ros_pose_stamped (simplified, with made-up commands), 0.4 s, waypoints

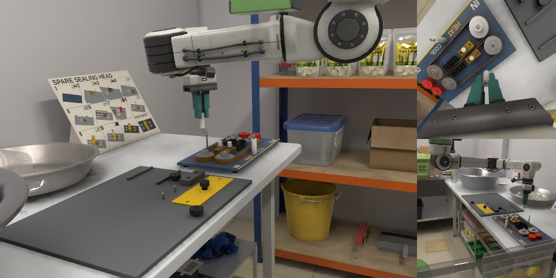R 798 -279 145, -1 0 -100, 49 87 0, 14. Base. Camera 206 779 348, 46 -86 -23, -88 -47 -4
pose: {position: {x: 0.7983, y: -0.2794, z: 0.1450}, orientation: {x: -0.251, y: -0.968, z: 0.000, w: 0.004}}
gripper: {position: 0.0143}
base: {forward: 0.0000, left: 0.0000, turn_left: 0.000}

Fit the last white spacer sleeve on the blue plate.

pose: {position: {x: 0.8128, y: -0.3319, z: 0.1306}, orientation: {x: -0.252, y: -0.968, z: 0.001, w: -0.001}}
gripper: {position: 0.0072}
